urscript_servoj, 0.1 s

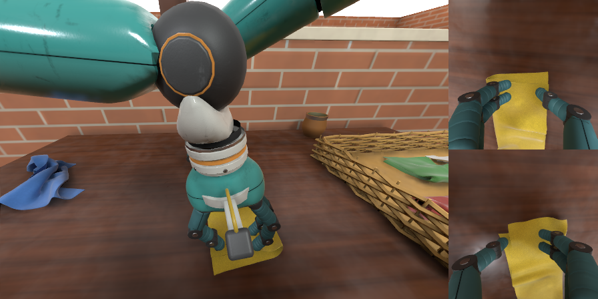R joints 101 10 -104 50 -76 73 -37, 526 23 28, 2 -16 -99, 9 -98 16, 49, tips 0 -33 145, 12 33 147, -12 33 147. L joints 77 33 -79 113 69 -76 11, 336 -19 30, 1 -16 -99, -10 98 -16, 39, tips 0 29 145, 12 -27 147, -12 -27 147. Torso joints 479. Base. Head 0 29. Camera 199 0 260, 88 0 -48, 0 -100 0
servoj([1.7571, 0.1707, -1.8220, 0.8729, -1.3224, 1.2699, -0.6416]) # right
rq_move(155) # right
set_thumb([0.000, -0.033, 0.145]) # right
set_index([0.012, 0.033, 0.147]) # right
set_middle([-0.012, 0.033, 0.147]) # right
servoj([1.3488, 0.5806, -1.3713, 1.9687, 1.2087, -1.3312, 0.1948]) # left
rq_move(176) # left
set_thumb([0.000, 0.029, 0.145]) # left
set_index([0.012, -0.027, 0.147]) # left
set_middle([-0.012, -0.027, 0.147]) # left
set_torso([0.479])
set_base([0.000, 0.000, 0.0000])
set_head([-0.0006, 0.5004])

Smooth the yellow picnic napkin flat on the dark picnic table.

servoj([1.7479, 0.1643, -1.8248, 0.8633, -1.3259, 1.2638, -0.6434]) # right
set_thumb([0.000, -0.034, 0.145]) # right
servoj([1.3353, 0.5832, -1.3750, 1.9672, 1.1939, -1.3162, 0.1901]) # left
set_index([0.012, -0.028, 0.147]) # left
set_middle([-0.012, -0.028, 0.147]) # left
